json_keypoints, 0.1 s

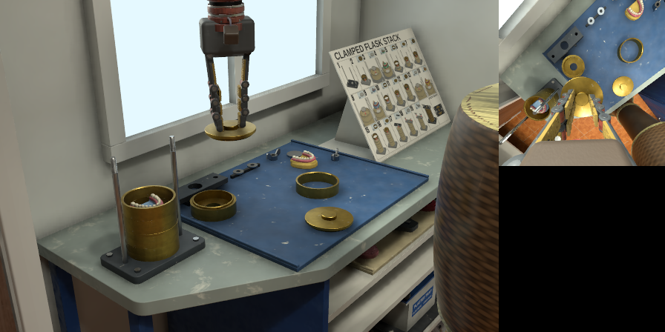R 587 135 234, 1 0 -100, -56 -83 0, 29. Base. Camera -200 819 568, 68 -63 -38, -69 -73 -3
{"arm": {"points": [586.1, 134.9, 354.3, 600.7, 155.2, 234.3, 573.3, 114.1, 234.2]}, "base": [0.0, 0.0, 0.000]}

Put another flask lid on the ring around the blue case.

{"arm": {"points": [593.9, 173.1, 392.6, 600.2, 181.7, 272.6, 589.1, 165.1, 272.5]}, "base": [0.1, 0.0, 0.000]}
